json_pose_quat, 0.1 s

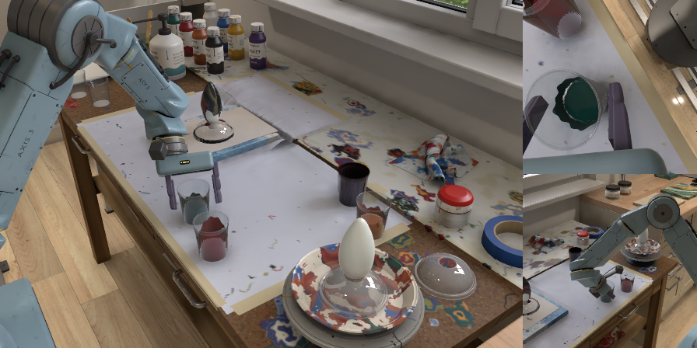R 457 104 43, -22 -60 -77, -94 35 0, 72. Base. Camera 166 -647 604, 45 71 -54, 84 -55 -2
{"arm": {"position": [0.457, 0.104, 0.043], "rotation": [0.279, 0.536, -0.772, 0.196], "gripper": 0.072}, "base": [0.000, 0.000, 0.000]}

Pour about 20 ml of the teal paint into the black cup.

{"arm": {"position": [0.460, 0.103, 0.038], "rotation": [0.278, 0.536, -0.773, 0.196], "gripper": 0.064}}
